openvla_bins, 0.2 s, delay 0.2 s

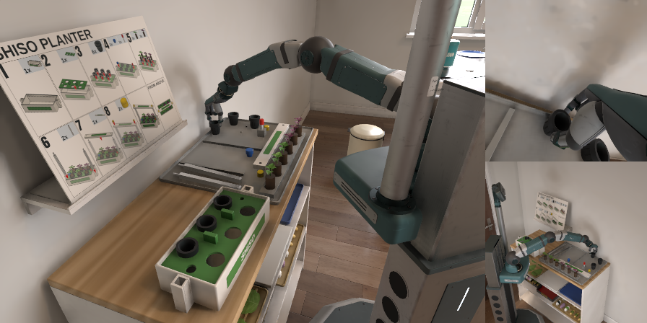R -114 -163 1319, 4 86 50, -71 -33 62, 25, tips 15 18 124, 15 74 125, 6 44 68. Base. Camera 1438, -4 -86 -51

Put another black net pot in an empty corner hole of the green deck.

132 131 109 128 125 126 28 128 128 128 128 128 128 128 128 127 128 128 128
